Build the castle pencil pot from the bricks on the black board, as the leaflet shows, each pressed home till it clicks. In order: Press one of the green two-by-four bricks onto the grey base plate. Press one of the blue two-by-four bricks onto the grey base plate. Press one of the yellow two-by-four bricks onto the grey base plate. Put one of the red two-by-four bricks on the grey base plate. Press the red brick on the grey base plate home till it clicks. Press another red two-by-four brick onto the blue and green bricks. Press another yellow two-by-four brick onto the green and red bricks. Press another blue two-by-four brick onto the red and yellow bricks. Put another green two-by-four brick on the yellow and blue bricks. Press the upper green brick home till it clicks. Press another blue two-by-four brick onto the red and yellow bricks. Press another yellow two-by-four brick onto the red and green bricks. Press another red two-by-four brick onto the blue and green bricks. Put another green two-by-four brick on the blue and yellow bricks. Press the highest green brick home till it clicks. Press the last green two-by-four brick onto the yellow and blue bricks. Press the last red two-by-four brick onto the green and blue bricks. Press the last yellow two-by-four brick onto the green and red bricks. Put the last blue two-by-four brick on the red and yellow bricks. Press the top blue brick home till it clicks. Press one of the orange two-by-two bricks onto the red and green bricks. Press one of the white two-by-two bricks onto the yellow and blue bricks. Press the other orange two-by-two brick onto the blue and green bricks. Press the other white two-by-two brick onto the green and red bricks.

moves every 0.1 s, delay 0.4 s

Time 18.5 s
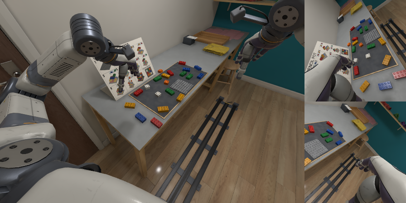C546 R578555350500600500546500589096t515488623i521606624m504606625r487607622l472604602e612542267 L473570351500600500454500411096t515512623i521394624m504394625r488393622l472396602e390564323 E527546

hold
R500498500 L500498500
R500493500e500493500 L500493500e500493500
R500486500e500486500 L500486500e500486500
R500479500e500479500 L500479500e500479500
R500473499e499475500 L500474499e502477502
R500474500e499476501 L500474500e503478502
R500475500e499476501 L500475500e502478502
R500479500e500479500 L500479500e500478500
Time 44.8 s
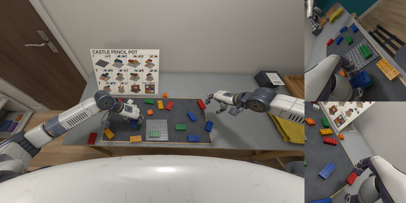C558 R579637331500600500449500586054t515512624i523582625m506581625r490540566l479539560e637554251 L474652316500600499400500501026t515474624i524433625m506433625r490457556l478458551e385604271 E499558

L508508500
L500505500
hold
hold
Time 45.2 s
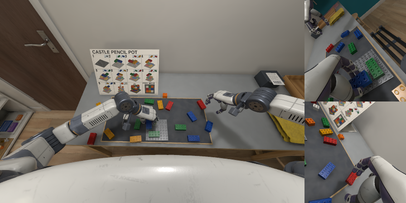C558 R579637330500600500449500586054t515512624i523582625m506581625r490540566l479539560e637554251 L493654315500600500400500500026t515474624i524433625m506433625r490457556l478458551e399612277 E499558

L500500500
hold
hold
L499509501499501500500
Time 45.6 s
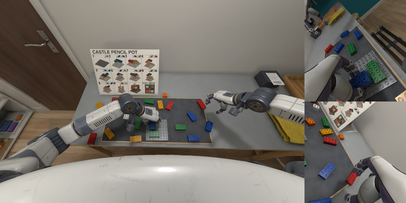C558 R579637331500600500449500586054t515512624i523582625m506581625r490540566l479539560e637554251 L496656315500600500400500500026t515474624i524433625m506433625r490457556l478458551e401613277 E499558

L499516501498502500500
L499517499
L500511498
L500506498
L500504499
L500503500
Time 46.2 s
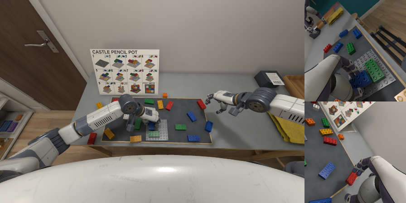C558 R579637331500600500449500586054t515512624i523582625m506581625r490540566l479539560e637554251 L495659315500600499400500501026t515474624i524433625m506433625r490457556l478458551e401613277 E499558

L500503500
hold
hold
hold
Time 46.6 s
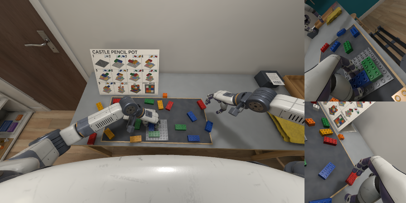C558 R579637331500600500449500586054t515512624i523582625m506581625r490540566l479539560e637554251 L495662314500600499400500502026t515474624i524433625m506433625r490457556l478458551e401614276 E499558

L500506500t503466487i498517495m499516494
L500510500t504459482i497521493m499520492
L500513499t504458481i497521492m499521491
L499515499m499520491
L499517500t505458480i497520493
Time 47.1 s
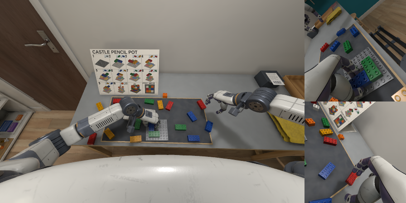C558 R579637331500600500449500586054t515512624i523582625m506581625r490540566l479539560e637554251 L495663314500600499400500502026t516474624i524433625m506434625r490457556l478458551e401614276 E499558

L499515500
L499515499
hold
hold
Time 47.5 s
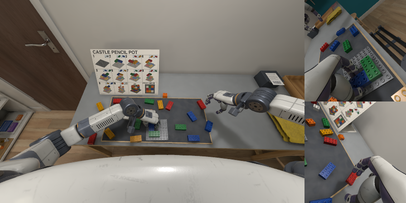C558 R579637331500600500449500586054t515512624i523582625m506581625r490540566l479539560e637554251 L496664315501600499400501502025t515474624i524434625m507435624r490457556l478458551e402614277 E499558

hold
hold
L499507500t502477493i499510497m499510496
L499502500t501500500i500501500m500501500
L499501500t500502500i500498500m500498500
